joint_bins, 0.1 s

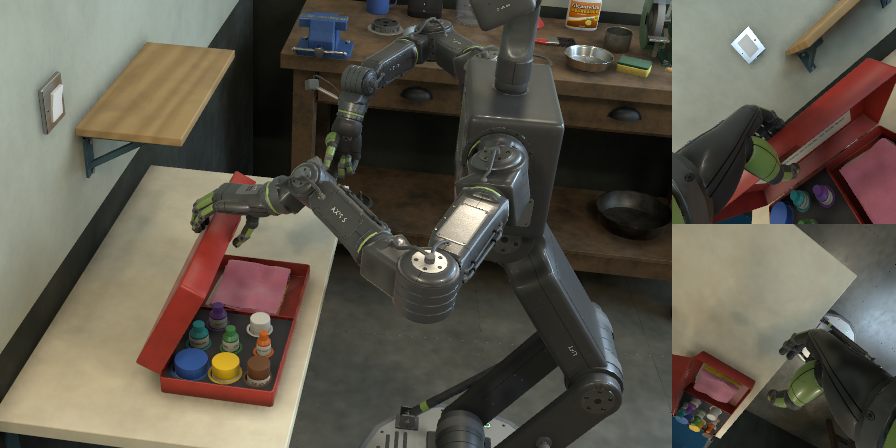R joints 71 71 -81 132 -95 59 -25, 371 -138 972, 17 90 -41, 5 -42 -90, 59, tips 15 9 124, 24 84 125, 6 84 125, -10 40 66, -21 39 60. L joints 76 72 -75 125 42 -52 56, 518 247 1058, 39 -8 -92, -90 18 -39, 53, tips 15 -13 124, 21 -81 125, 4 -81 125, -13 -81 121, -28 -83 109. Torso joints 439. Base. Camera 210 1626 1965, 6 -84 -53, -99 -10 5

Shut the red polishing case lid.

128 128 128 128 128 128 128 158 128 128 128 128 128 128 128 128 128 128 128 128 128 128 128 123 132 128 135 117 130 137 144 128 128 128 128 128 128 128 127 128 128 128 128 128 128 128 128 128 128 128
